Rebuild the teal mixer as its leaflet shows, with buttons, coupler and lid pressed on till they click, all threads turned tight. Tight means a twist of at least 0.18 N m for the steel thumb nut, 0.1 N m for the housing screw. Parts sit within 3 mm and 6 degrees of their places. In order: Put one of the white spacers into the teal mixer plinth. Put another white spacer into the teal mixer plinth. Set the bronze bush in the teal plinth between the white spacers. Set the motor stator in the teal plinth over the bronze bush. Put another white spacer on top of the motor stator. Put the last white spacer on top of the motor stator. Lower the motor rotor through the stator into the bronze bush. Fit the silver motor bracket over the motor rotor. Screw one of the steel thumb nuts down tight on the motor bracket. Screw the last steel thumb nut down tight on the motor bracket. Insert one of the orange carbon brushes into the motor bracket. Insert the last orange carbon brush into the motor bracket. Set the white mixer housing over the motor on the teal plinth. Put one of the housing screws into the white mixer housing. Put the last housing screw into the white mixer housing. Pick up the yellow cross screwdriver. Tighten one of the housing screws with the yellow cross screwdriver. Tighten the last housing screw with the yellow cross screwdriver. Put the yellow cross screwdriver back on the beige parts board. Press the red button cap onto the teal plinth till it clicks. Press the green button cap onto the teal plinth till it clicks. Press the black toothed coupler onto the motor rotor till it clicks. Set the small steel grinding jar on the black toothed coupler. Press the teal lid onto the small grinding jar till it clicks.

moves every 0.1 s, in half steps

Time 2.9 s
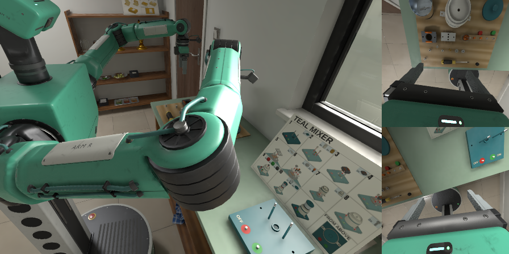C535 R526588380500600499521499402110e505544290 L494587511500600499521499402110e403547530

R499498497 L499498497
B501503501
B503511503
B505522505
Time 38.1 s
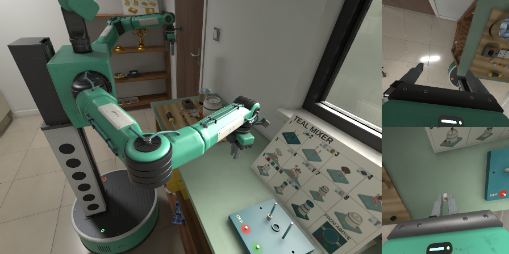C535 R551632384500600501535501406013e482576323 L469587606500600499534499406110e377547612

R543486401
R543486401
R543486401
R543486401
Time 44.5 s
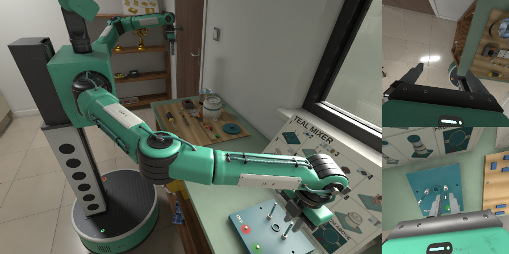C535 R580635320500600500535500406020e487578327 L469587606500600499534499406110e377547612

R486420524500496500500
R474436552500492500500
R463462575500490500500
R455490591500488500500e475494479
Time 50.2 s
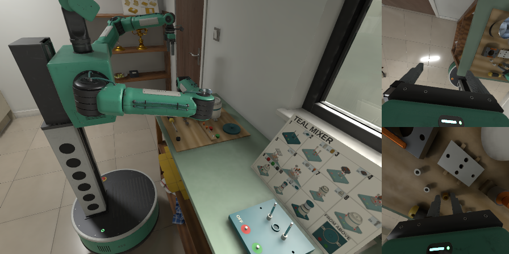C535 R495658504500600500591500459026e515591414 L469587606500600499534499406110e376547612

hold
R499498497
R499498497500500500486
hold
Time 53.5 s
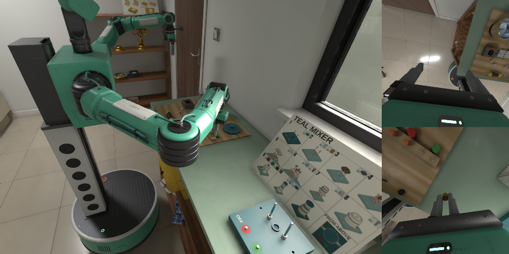C535 R532635423500600500590500456015e497577339 L469587606500600499534499406110e376547612

R544484401
R544484401500502500500e460494455
R543484401e461492461
R543484401e466496465
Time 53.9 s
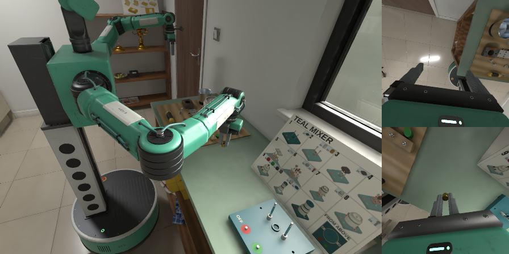C535 R542632401499600500589501455015e487576328 L469587606500600499534499406110e376547612

R544484401e470498471
R544482401498502499500e472496475
R544484401e478500480
R544484403500502500500e484498488
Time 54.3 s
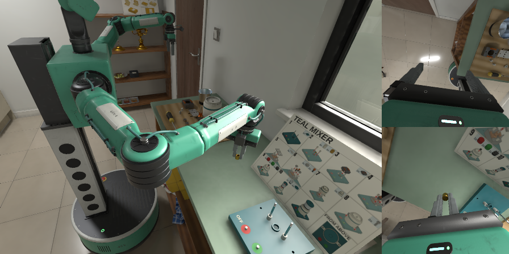C535 R552628379499600500589501454015e481575322 L469587606500600499534499406110e377547612

R543484401e486496488
R543484401499502497500
R544484403
R544484403498502499500
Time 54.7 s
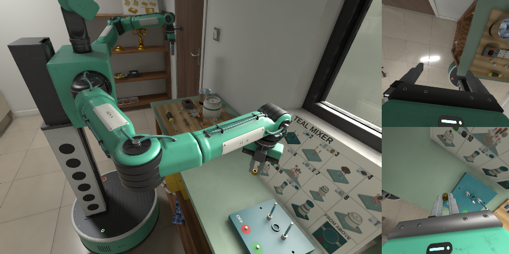C535 R562625357499600500588501453015e478575319 L469587606500600499534499406110e377547612

R544482403
R544484403
R542492407498502499500e518492518
R537514416
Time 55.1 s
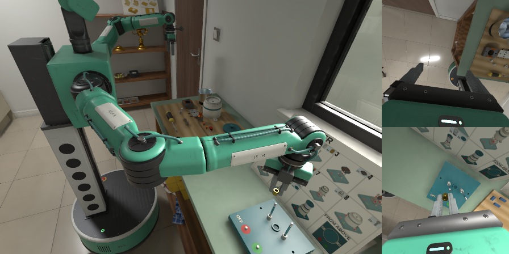C535 R572624336499600500588501452015e480574321 L469587606500600499534499406110e377547612

R533536429
R522562455
R510580480
R503582495
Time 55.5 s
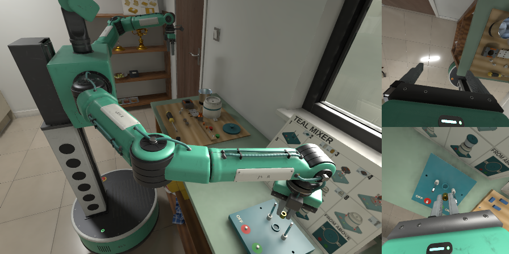C535 R577638327499600499588501452015e484577324 L469587606500600499534499406110e377547612

R498572499
R497554501
R496534503
R496516503
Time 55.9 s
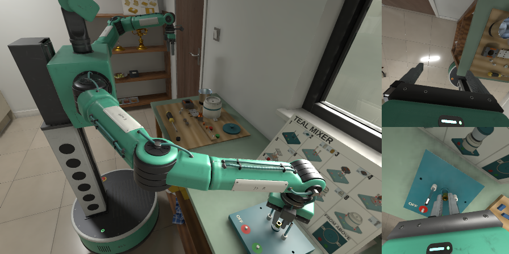C535 R576649327499600499588500452015e484581325 L469587606500600499534499406110e377547612

hold
hold
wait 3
R498496504
hold
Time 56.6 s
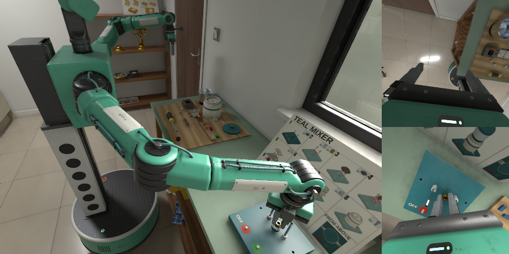C535 R576650328499600499588500452015e484582325 L469587606500600499534499406110e377547612

hold
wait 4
R497500501
R497504501
R496508503
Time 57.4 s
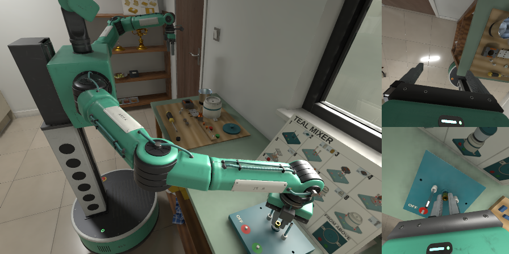C535 R576651328499600499588500452015e484582325 L469587606500600499534499406110e377547612

R497508501
R497508501e508494506
R497508501501502498500e509496504
R497506501e507504504
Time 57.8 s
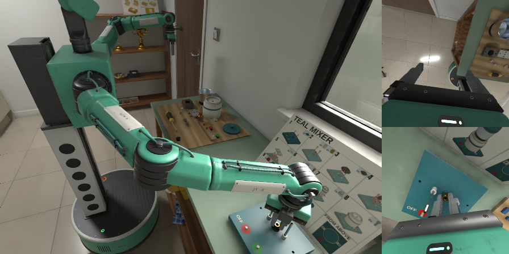C535 R576653328500600500587500451015e485581325 L469587606500600499534499406110e377547612

R497502501500500500500
R497498501
hold
hold
R497500501
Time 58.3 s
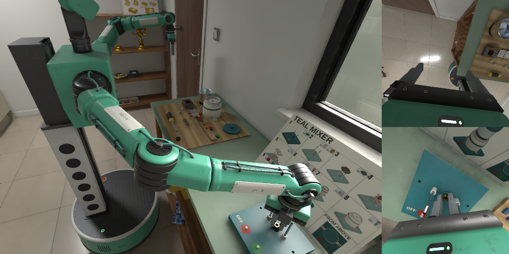C535 R576653328499600500587500451015e485582325 L469587606500600499534499406110e376547612

R497502501
hold
hold
hold
R497498501500500500510
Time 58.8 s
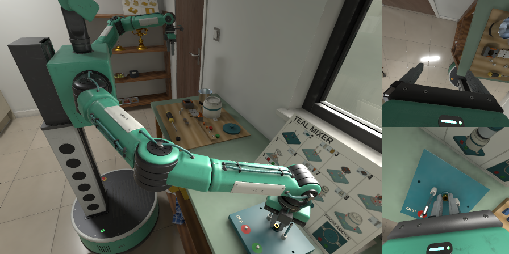C535 R576654328499600500587500451015e485582326 L469587606500600499534499406110e376547612

R497498501500500500507
hold
hold
R497484501
R497464501
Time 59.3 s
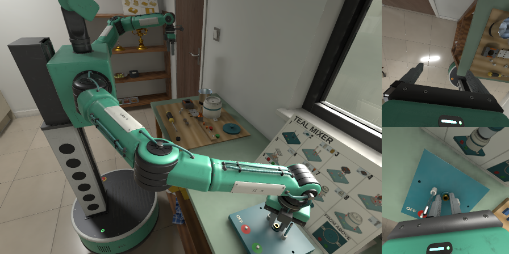C535 R576653328499600500587500451022e485582325 L469587606500600499534499406110e376547612

R497440501
R498422499
R496412504
R493412514
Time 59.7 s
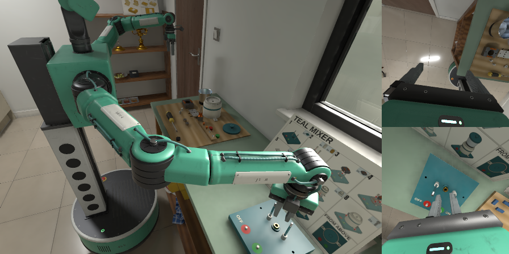C535 R576637329500600500587500451022e483578324 L469587606500600499534499406110e376547612

R486424533500502500504
R475444564502506501500
R466468586500510500508e492488494
R463486598500510500500e494494495
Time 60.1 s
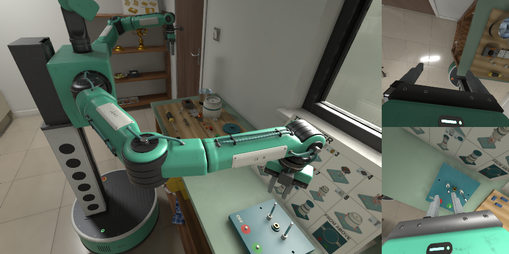C535 R572625341500600500585500447030e481575322 L469587606500600499534499406110e377546612

R460496603502510501504e500498500
R462498604502510501500e506500505
R462498604502508501504e514496512
R462500604501508503500
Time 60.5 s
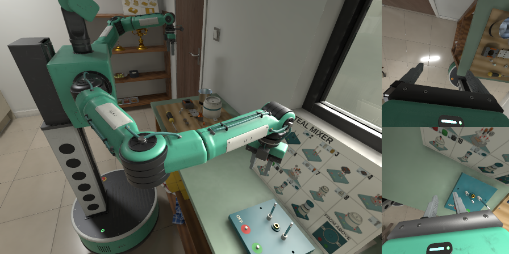C535 R564625364500600500581500441038e481574322 L469587606500600499534499406110e377547612

R462498604500510500505
R460498603500510500500
R461498601502510501504
R463500602502510501500
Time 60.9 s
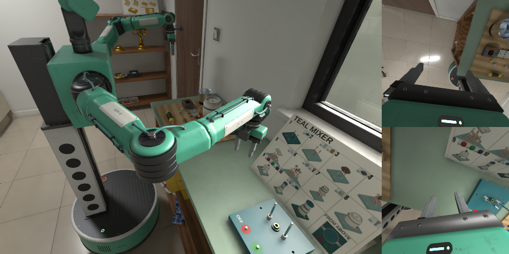C535 R555625387500600500576500435047e485574326 L469587606500600499534499406110e377547612

R462500604502510501504
R460498603500510500500e538490541
R461498601500508500504
R461496601502508501500
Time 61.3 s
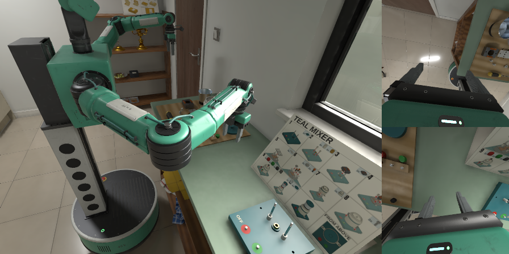C535 R547625409500600499571500430055e493573334 L469587606500600499534499406110e377547612

R461498601502510501504
R463500602500510500500
R464498600500510500504e544494569
R461498601502508501500e540490569
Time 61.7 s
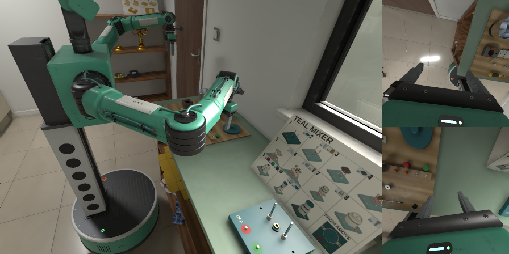C535 R539625432500600499566500425063e502573347 L469587606500600499534499406110e377547612

R461498601502508501504
R461498601500510500500
R462496599501510498504
R462498599502510501500
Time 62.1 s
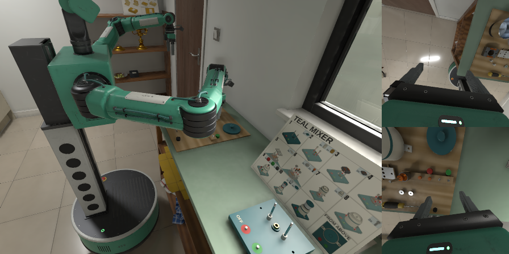C535 R531625455500600499560499420071e511572364 L469587606500600499534499406110e377548611

R462498599502510501504
R461500601500510500500e524496597
R461500601500508500504e518492598
R460500598503508499500e512494597
